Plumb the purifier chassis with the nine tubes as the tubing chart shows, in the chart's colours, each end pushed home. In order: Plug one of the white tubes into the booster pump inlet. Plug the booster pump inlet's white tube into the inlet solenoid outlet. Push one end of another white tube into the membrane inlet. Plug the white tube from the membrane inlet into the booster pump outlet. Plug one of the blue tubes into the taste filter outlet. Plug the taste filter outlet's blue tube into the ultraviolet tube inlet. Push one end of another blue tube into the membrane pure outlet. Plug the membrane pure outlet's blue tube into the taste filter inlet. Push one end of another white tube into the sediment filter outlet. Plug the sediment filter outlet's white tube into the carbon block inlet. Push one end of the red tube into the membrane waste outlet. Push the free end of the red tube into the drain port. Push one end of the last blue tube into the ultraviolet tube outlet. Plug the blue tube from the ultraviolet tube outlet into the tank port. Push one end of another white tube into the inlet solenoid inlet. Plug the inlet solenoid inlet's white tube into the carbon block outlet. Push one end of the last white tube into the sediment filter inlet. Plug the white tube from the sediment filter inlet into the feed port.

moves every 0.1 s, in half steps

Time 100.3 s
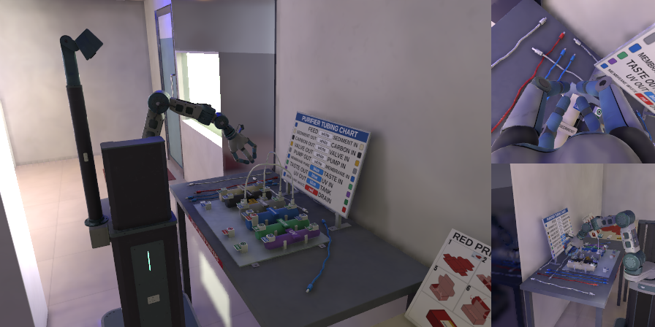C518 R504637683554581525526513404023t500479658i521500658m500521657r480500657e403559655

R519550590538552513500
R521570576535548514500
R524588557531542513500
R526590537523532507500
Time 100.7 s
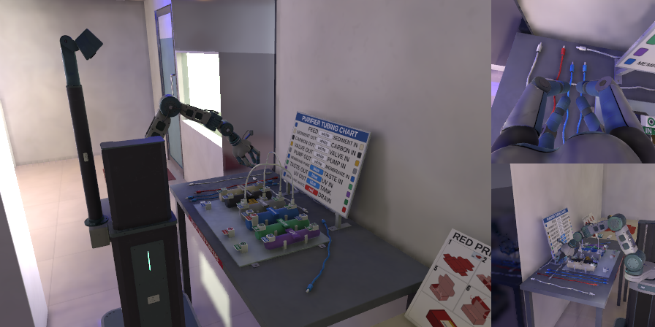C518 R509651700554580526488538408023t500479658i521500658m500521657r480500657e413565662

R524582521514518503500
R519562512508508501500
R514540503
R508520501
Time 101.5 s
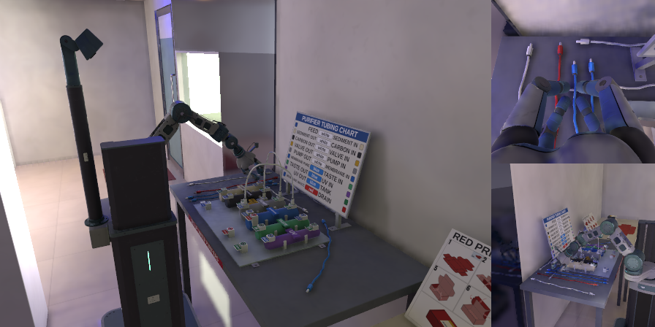C518 R513666704555579527480544412023t500479658i521500658m500521657r480500657e422572666

R500500500
R506500502
R514504503
R525508508500498500500
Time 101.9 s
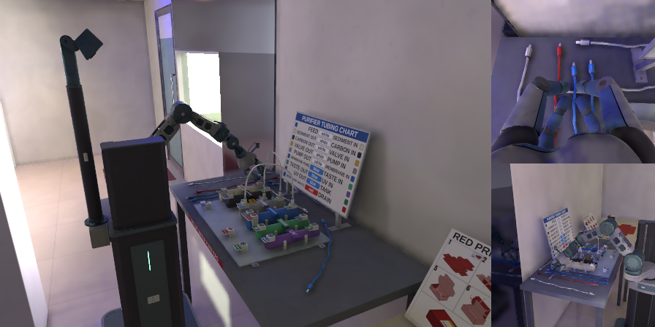C518 R515667704554579527480544412023t500479658i521500658m500521657r480500657e423573666

R536510513500494500500
R541516515499492497500
R541518515499492497500
R536522513
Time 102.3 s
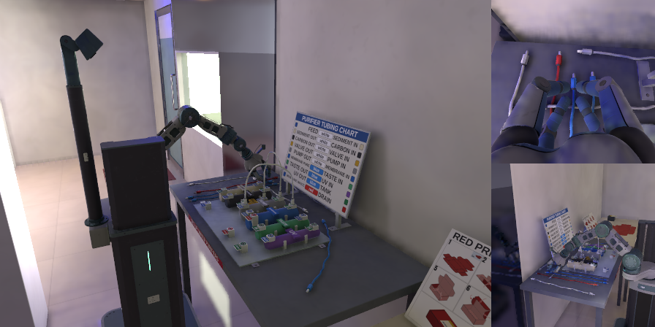C518 R524670707554579529485543411023t500479658i521500658m500521657r480500657e431578667

R530524510
R519526508
R507522503
R503516499
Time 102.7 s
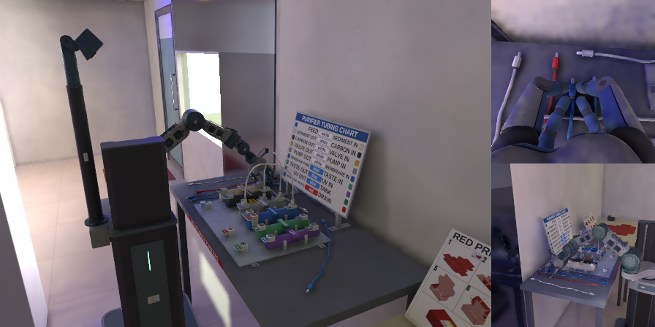C518 R527675709554579529485543411023t500479658i521500658m500521657r480500657e436583668

R500508500
R500506500
hold
hold
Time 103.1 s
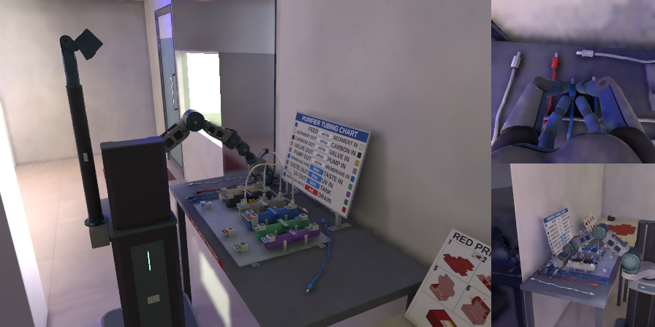C518 R527676709554579529485543411022t500479658i521500658m500520657r481500657e437583668

Rm500501501r498500501
Rt500505500i495500500m500497501r504500501
R500506500
R500508500t500506500i495500500m500496501
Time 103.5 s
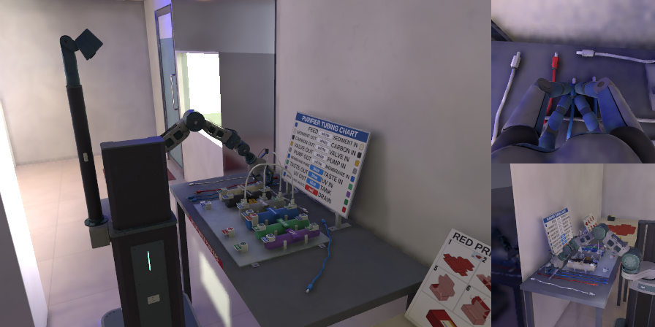C518 R527676709554579529485543411014t500483658i517500658m500517657r484500658e437583668

R498508499t500506500i495500500m500496501r505500500
R498510499t500506500i495500500m500495500r505500500
Rt500506500i495500500m500499500r506500500
Rt500506500i495500500r504500500
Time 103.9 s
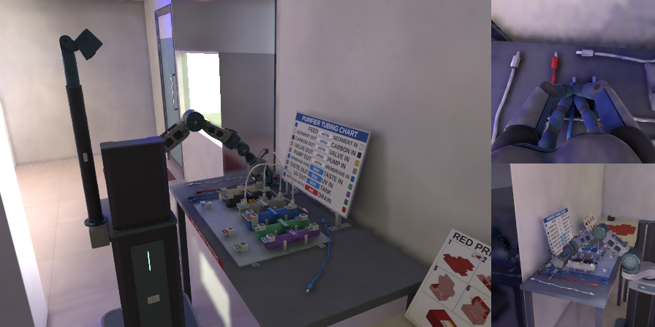C518 R527676709554579530485544411007t500489658i513500658m500515658r486500659e437583668

R500512500t500506500i494500500r501500499
Rt500502499i493500499
Ri494500499
Rt500509495i489500494m500490496r512500495
